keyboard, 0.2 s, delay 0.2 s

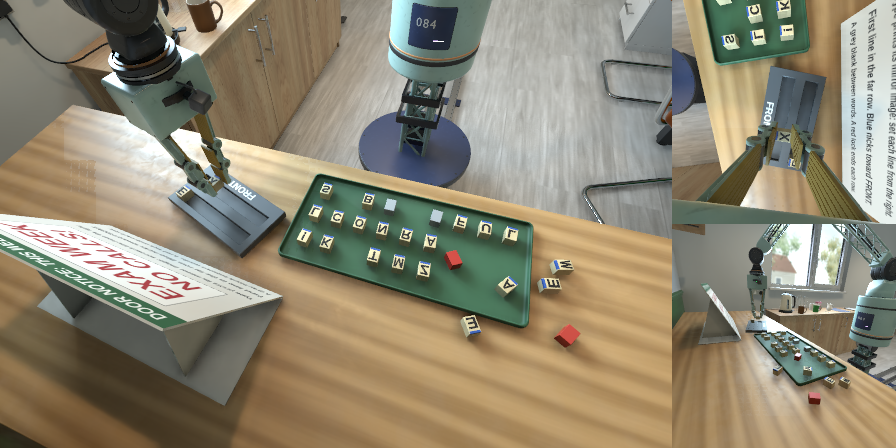R -269 503 456, 2 100 1, -58 2 -81, 27. Camera 592, -4 83 56, 100 5 0

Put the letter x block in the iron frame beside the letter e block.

> a15 f5 e1 x10
